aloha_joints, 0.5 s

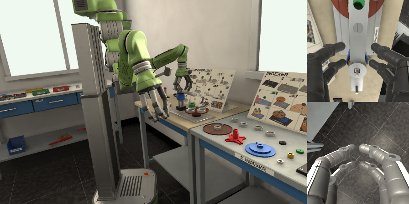R joints 70 25 20 85 134 146 169, 316 -696 239, 29 -22 -93, -36 -93 10, 4, tips 18 -10 147, 18 10 147, -18 10 147, -18 -10 147. L joints -24 -15 79 46 55 -142 108, 467 24 165, 0 0 -100, -87 -49 0, 45, tips 18 31 146, 18 -31 146, -18 -31 147, -18 30 147. Torso joints 766. Base. Camera 330 -1322 455, -5 96 -26, 100 3 -8
[-0.417, -0.265, 1.374, 0.807, 0.967, -2.471, 1.888, 0.36, 0.018, 0.031, 0.146, 0.018, -0.031, 0.146, -0.018, -0.031, 0.147, -0.018, 0.030, 0.147, 1.221, 0.433, 0.348, 1.490, 2.339, 2.543, 2.942, 0.03, 0.018, -0.010, 0.147, 0.018, 0.010, 0.147, -0.018, 0.010, 0.147, -0.018, -0.010, 0.147, 0.766, 0.000, 0.000, 0.000]

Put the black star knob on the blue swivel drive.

[-0.226, -0.433, 1.591, 0.844, 1.120, -2.673, 2.025, 0.35, 0.018, 0.031, 0.147, 0.018, -0.031, 0.146, -0.018, -0.031, 0.146, -0.018, 0.031, 0.146, 1.221, 0.434, 0.350, 1.489, 2.336, 2.546, 2.940, 0.03, 0.018, -0.010, 0.146, 0.018, 0.010, 0.146, -0.018, 0.010, 0.146, -0.018, -0.010, 0.147, 0.766, 0.000, 0.000, 0.000]
